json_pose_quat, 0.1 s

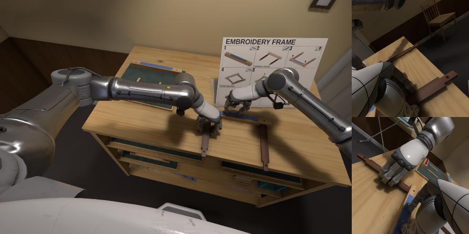R 609 -129 41, 0 3 -100, 0 100 3, 17, tips 15 28 135, 16 73 135, 7 48 80, -11 43 71. L 500 -31 17, -12 -3 -99, 1 100 -3, 22, tips 16 -32 133, 24 -70 135, 7 -70 135, -11 -70 131. Base. Head 13 55. Camera 125 16 632, 56 13 -82, 23 -97 0
{"right": {"position": [0.609, -0.129, 0.041], "rotation": [0.001, -0.001, 1.000, 0.016], "gripper": 0.017, "thumb": [0.015, 0.028, 0.135], "index": [0.016, 0.073, 0.135], "middle": [0.007, 0.048, 0.080], "ring": [-0.011, 0.043, 0.071]}, "left": {"position": [0.500, -0.031, 0.017], "rotation": [0.060, -0.005, -0.998, 0.013], "gripper": 0.022, "thumb": [0.016, -0.032, 0.133], "index": [0.024, -0.070, 0.135], "middle": [0.007, -0.070, 0.135], "ring": [-0.011, -0.070, 0.131]}, "base": [0.000, 0.000, 0.000], "head": [0.229, 0.960]}

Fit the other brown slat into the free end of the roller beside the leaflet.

{"right": {"position": [0.609, -0.130, 0.037], "rotation": [0.000, -0.001, 1.000, 0.019], "gripper": 0.019, "thumb": [0.015, 0.026, 0.134], "index": [0.016, 0.074, 0.135], "middle": [0.007, 0.047, 0.080], "ring": [-0.011, 0.044, 0.072]}, "left": {"gripper": 0.008, "thumb": [0.014, -0.049, 0.128], "index": [0.023, -0.061, 0.132], "middle": [0.007, -0.067, 0.133], "ring": [-0.011, -0.067, 0.130]}, "head": [0.228, 0.960]}
